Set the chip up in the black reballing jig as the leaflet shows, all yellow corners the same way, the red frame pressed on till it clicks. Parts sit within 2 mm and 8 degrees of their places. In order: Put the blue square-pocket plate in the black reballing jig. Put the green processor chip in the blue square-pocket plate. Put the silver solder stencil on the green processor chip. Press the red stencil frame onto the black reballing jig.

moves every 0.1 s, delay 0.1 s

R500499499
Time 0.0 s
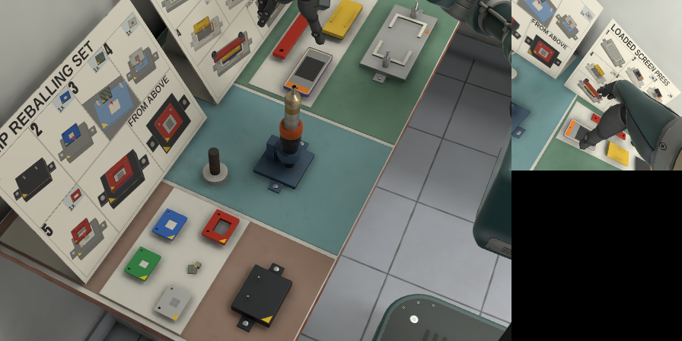C555 R517734496501600499410501544096t515488623i521606624m504606625r487607622l472604602e604729513

B497503497
B490511488
B481521476
B473531465
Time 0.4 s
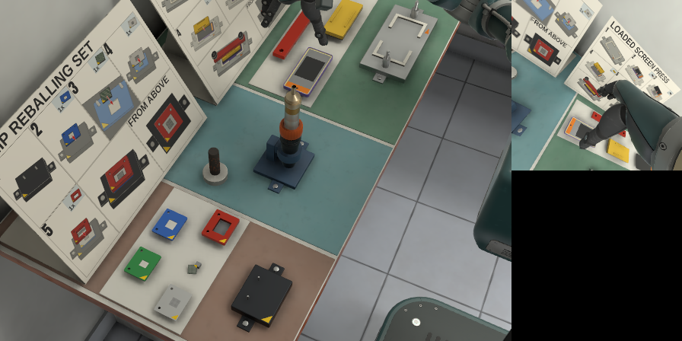C555 R520735496501600499411501547096t515488623i521606624m504606625r487607622l472604602e606729511

B466540456
B461545451
R500500498 B460547448
B461547449
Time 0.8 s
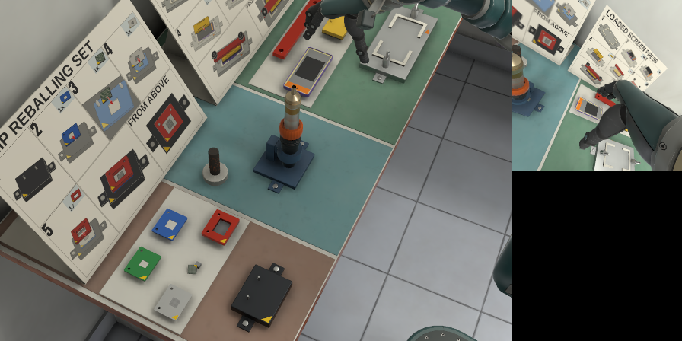C555 R540734484500600499418501558096t515488623i521606624m504606625r487607622l472604602e625729491

B464544452
B468537459
B475529467
B483519478
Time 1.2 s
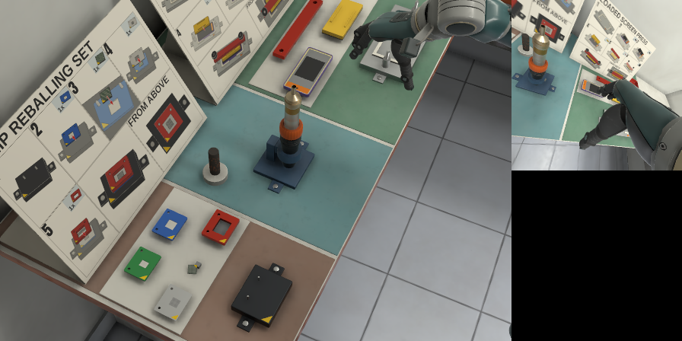C555 R558734470500600499427501568096t515488623i521606624m504606625r487607622l472604602e645729464

B492508490
hold
hold
hold
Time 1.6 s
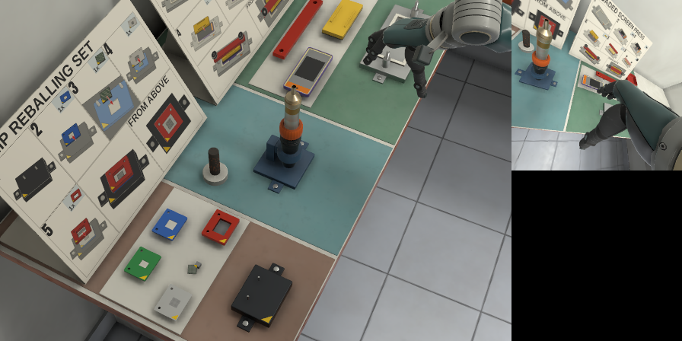C555 R562734468500600499429501571096t515488623i521606624m504606625r487607622l472604602e650729456

hold
hold
hold
hold
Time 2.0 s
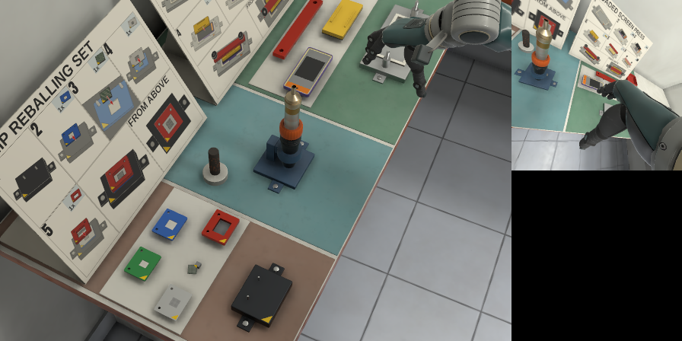C555 R562734467500600499429501570096t515488623i521606624m504606625r487607622l472604602e650729457

hold
Ri499500500m500496500
Ri497500500m500476497r500484501l500495502
Ri496500500m501450480r500456492l502471507
Ri495500500m502446456r502438465l506442491
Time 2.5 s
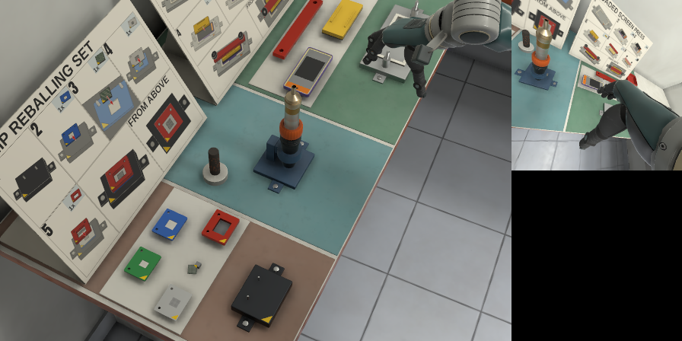C555 R562734467500600499429501570096t515488623i520606624m504598625r487603622l472603603e650729456

Rm502466457r503453448l507442463
Rm501488474l505468455
Rr501497481l501493470
Rm500499495l500501487
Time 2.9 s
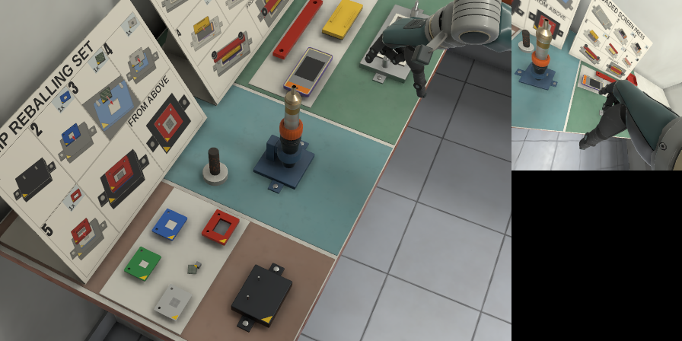C555 R562734467500600499429501570072t515488623i515605624m506544579r490539574l479538573e650729456

Rr500501495
Rr500501496
Rr500500498
Rr500500499
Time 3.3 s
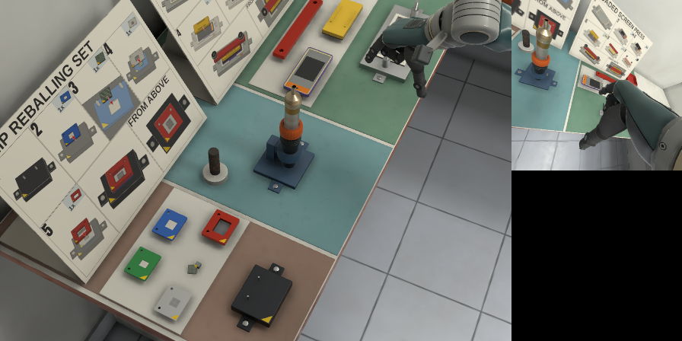C555 R562734467500600499429501570072t515488623i515605624m506544575r490540567l479539560e650729456

hold
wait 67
R494499487500499500500t500502501i500494502
R488499475500498500500t500507502i500487502
R481499464500497500500t500512501i500484498
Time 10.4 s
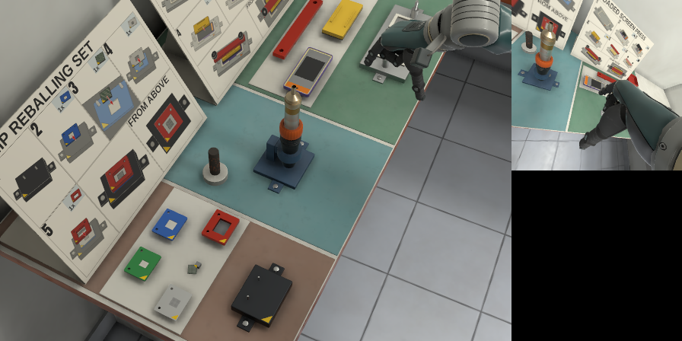C555 R560734464500600499428501570069t515489623i515602625m506543574r490540566l479539560e649729456

R477500456500497500500t500513501i500488496e472499501
R475500452500497500500i500491489e470491503
R475499451500497500500i501491485e470484504
R475499452500496500500t500502497i500497492e471477505
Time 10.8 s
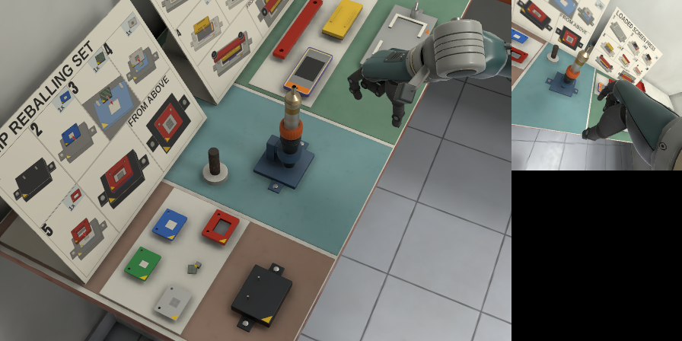C555 R551734446500600499425501567045t515503626i515583618m506544574r490540566l479539560e637729457

R474500452500496500500t500505492i500497493e468474503
R472501454500496500500t500510485e462482498
R469502456500495500500t501512491i500497499l500501499e461484495
R465504460500495500500t501512501i502490497m500500497r500500498l500501498e458489490
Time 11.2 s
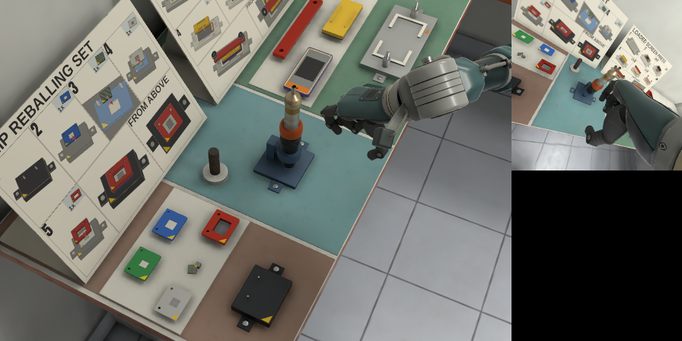C555 R539735426501600500422500562034t516512614i516578608m506543574r490540566l479539560e621719458

R461506464500496501500t499498500i500500499m501500500r500500501l500501500e457495485
R457509470499496501500t499499495i500501499m500500501r500500501
R454510477500495501500t500497492i499506501l500500501
R452513485500495500500
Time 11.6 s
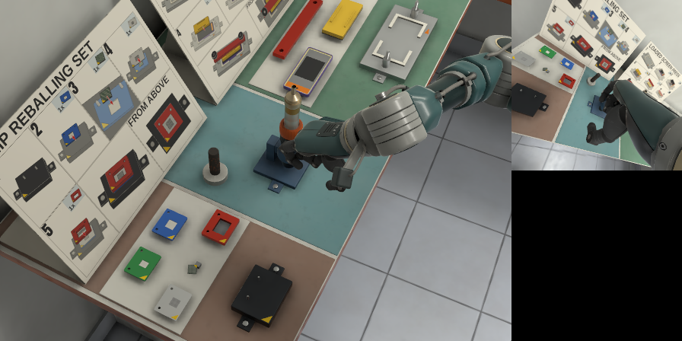C555 R521738412501600500418501557029t515516612i516576607m506543574r490540566l479540560e603716452

R450515491500496500500t501500497
R450516497500496501500t500500498
R450517502500496501500
R451517505500497501500
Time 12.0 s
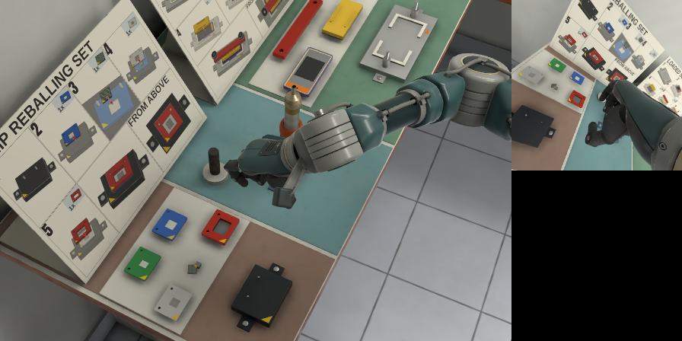C555 R500744409501600500414501551030t516516607i516579608m506544575r490540566l478540560e589717443

R450517506501497501500
R450517507501497502500e475495476
R451519507500498502500e474486475
R456523507500499501500e475483473
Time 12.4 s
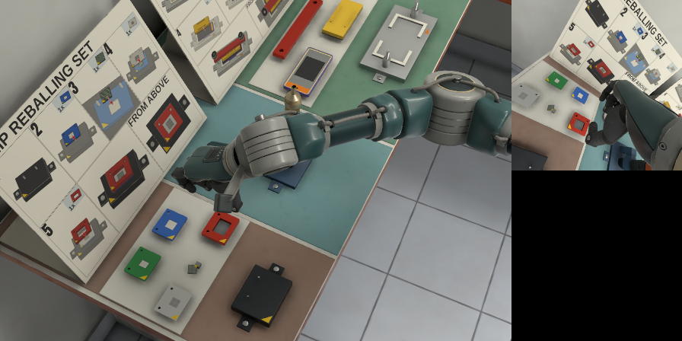C555 R478752412501600500412501547030t516516607i516579608m506544575r490540566l478540560e578717433

R462526507e475485470
R474525507e482496475
R486522506e492505484
R496514504
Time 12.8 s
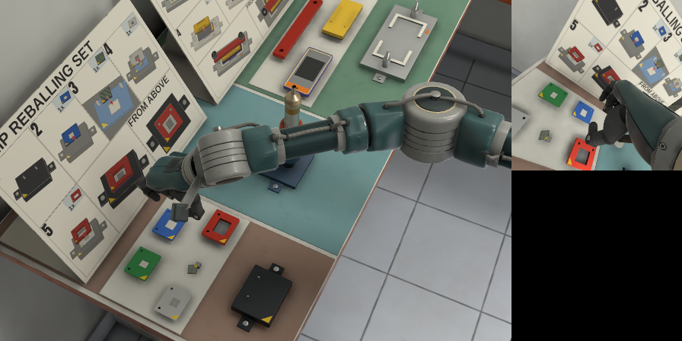C555 R463763415501600500412501547030t516516607i516579608m506544575r490540566l478540560e568711421

hold
hold
R501499499
hold
hold
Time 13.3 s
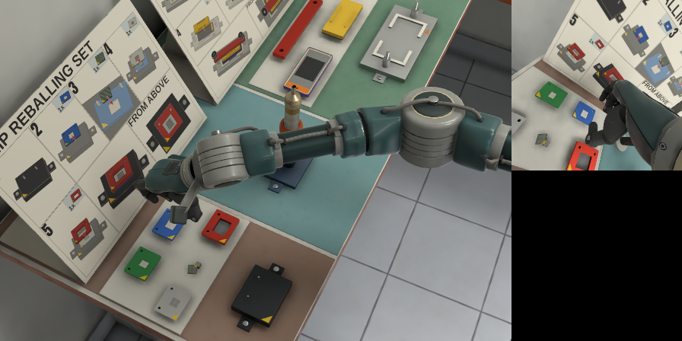C555 R463765416500600500412500547030t516516607i516579608m506544575r490540566l478540560e567712420

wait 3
R501499499
hold
hold
R499509498
R497519498
R497527497500499500500
R497528498
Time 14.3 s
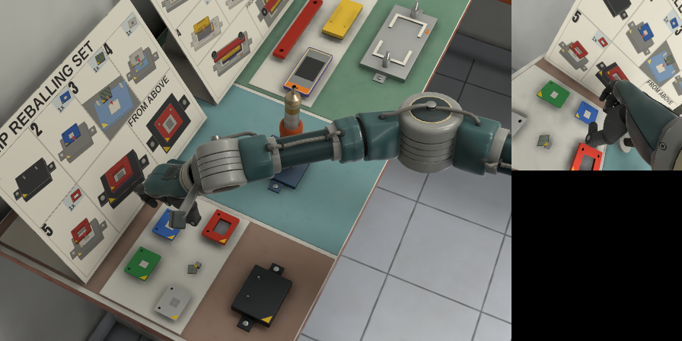C555 R462769415500600500412500547030t516516607i516579608m506544575r490540566l478540560e566715418

R499525498
R501517500
R501508500
hold
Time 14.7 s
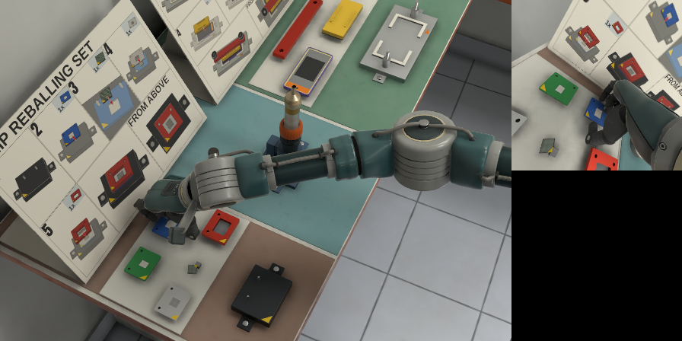C555 R461779415500600500411500546030t516516607i516579608m506544575r490540566l478540560e566720414

R501500499
hold
Rt500502500i500497500
Rt501505499i501495500
Ri501495500
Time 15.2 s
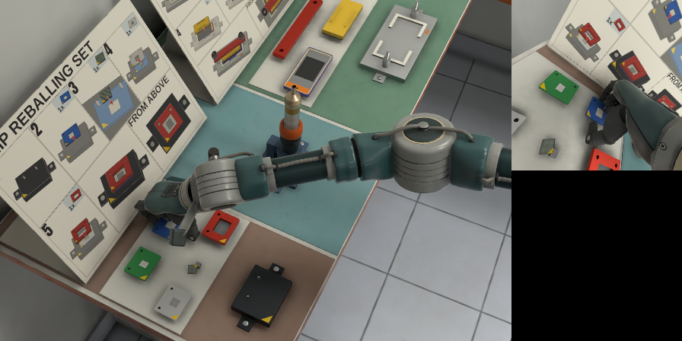C555 R461780415500600500411500546029t516517607i516577608m506544575r490540566l478540560e565720413

Rt501505500i501495500
Rt500501500i500498499m500500499
Rt499503499i500496498m500500497r500500498l501500498
Rt500506499i501494498r500500497
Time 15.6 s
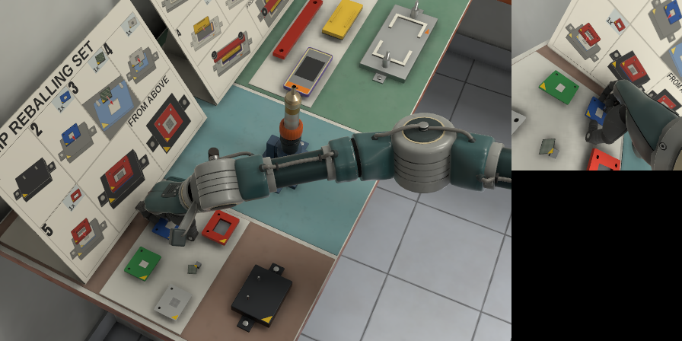C555 R461780415500600500411500546025t517519607i516575608m506544574r490540566l478540560e565720413

Rm500500497r500500497l501500497
Rt501507499i501494499m500500497r500500497
Rm500500497r500500497l500500498
Rm500500497r500500497l500500498
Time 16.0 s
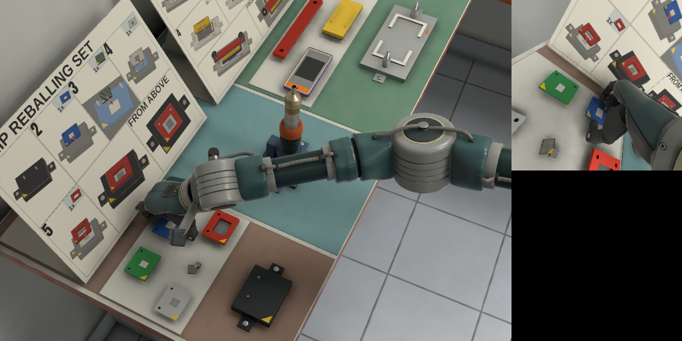C555 R461780415500600500411500546024t516520607i517574608m506544570r490540562l479540556e565720413

Rm500500497r500500497l500500498
hold
R501498499m500500497r500501497l500501498
R501490499
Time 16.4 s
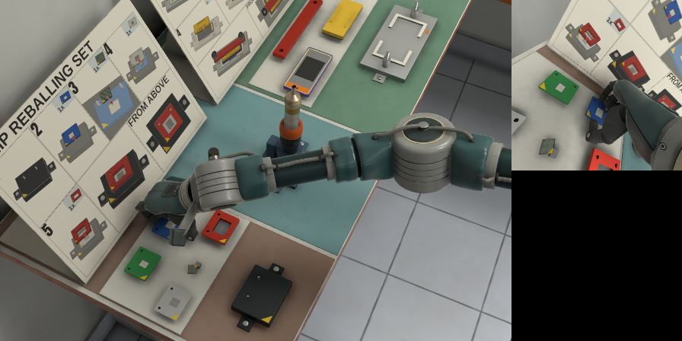C555 R461780415500600500411500546024t517520607i517574608m506544566r490540559l479540554e565720413

R503481497m500500497l500501498
R511476491i501493498m500501498r499501498l500501498
R521476483e513490526
R532484475e518493530
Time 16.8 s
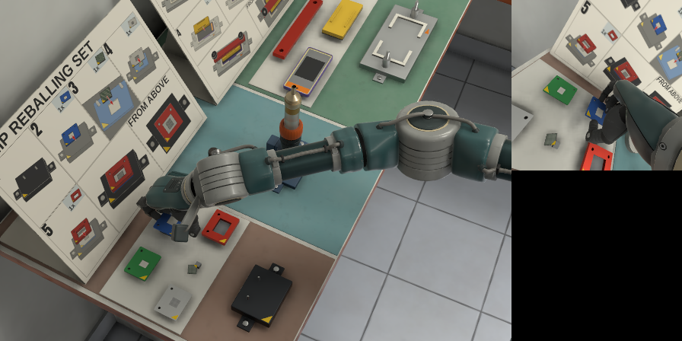C555 R464772412500600500411500546024t517520607i517574608m506544563r490541557l478541552e567718417

R540494468500500500500r500502499e518500527
R543499465e516504521
R543501465e514505516
R542501464e512506512
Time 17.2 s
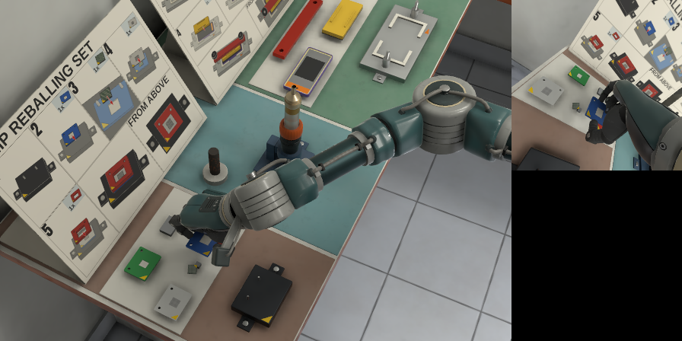C555 R480769399499600501411499546024t517520607i517574608m506545563r490543556l478542551e575717429

R542501464e508505508
R541502466e506505505
R537504470e504506502
R525510479e503509500
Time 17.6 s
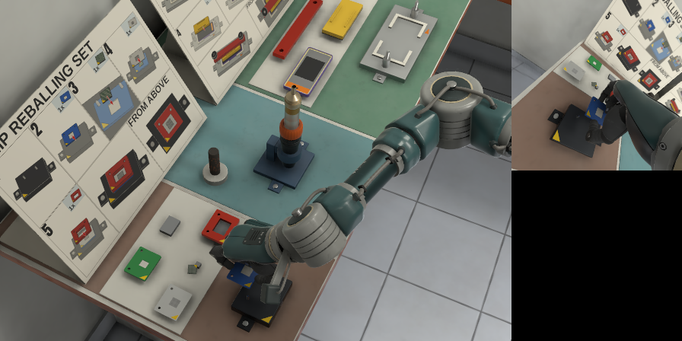C555 R498770385499600500411499546024t517520607i517574608m506545563r490543556l478542551e579719433

R512515489e501509498
R504511496
hold
hold
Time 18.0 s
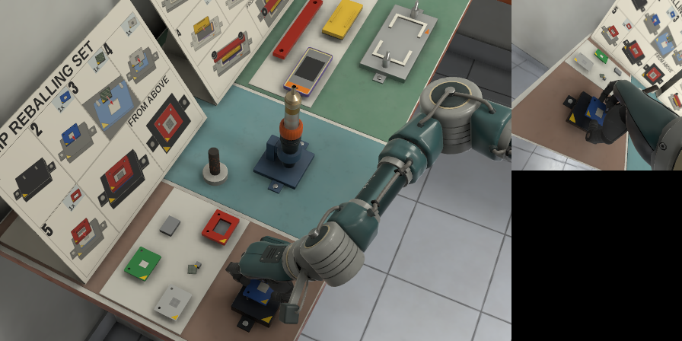C555 R502774381500600500411500546024t517520607i517574608m506545563r490543556l478542551e580722433

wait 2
R500500498
R499501498
R500503498
R500504499
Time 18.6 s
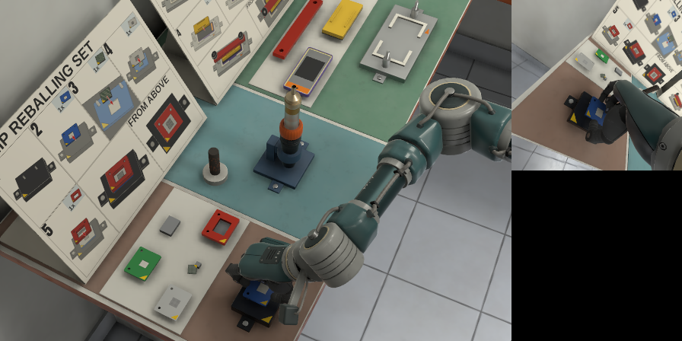C555 R502775381500600500411500546024t517520607i517574608m506545563r490543556l478542551e579722433

R500504499
R500504499
R501503499
R501502500
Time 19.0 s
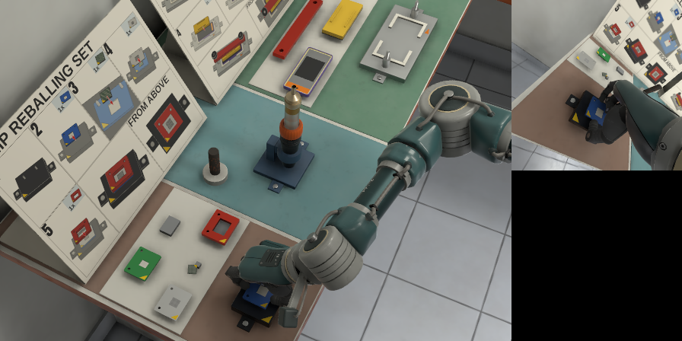C555 R502777380500600500411500546024t517520607i517574608m506545563r490543556l478542551e579723432

R501502500
hold
R500501499
hold
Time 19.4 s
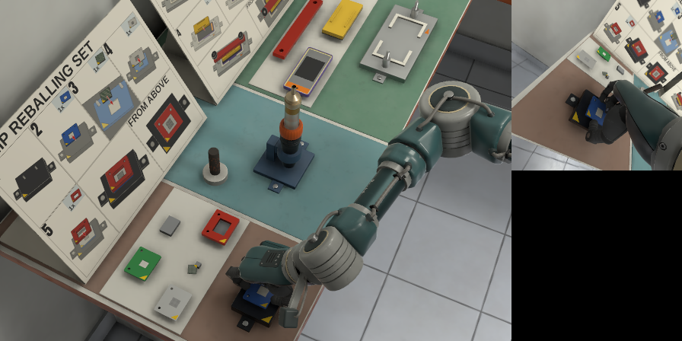C555 R502777381500600500411500546024t517520607i517574608m506545563r490543556l478542551e580723432

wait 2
Rt500503499i500497499
Rt500501500i500499500
Rt499499500i500501500
Rt498498501i500501500
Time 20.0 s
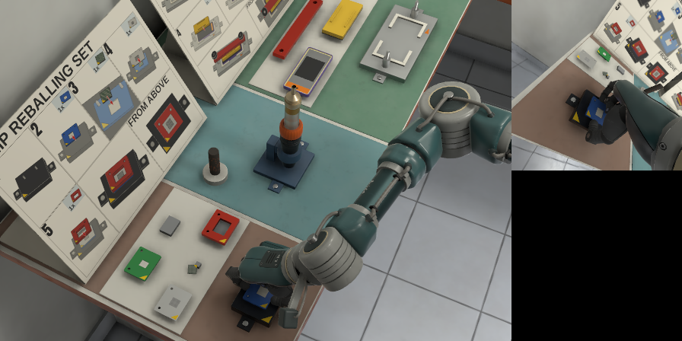C555 R502777381500600500411500546025t517519607i516575608m506545563r490543556l478542551e580724432

Rt498498501i500502500
Rt500498501i500502500
Rt501498501i500502500
R501500499t501498501
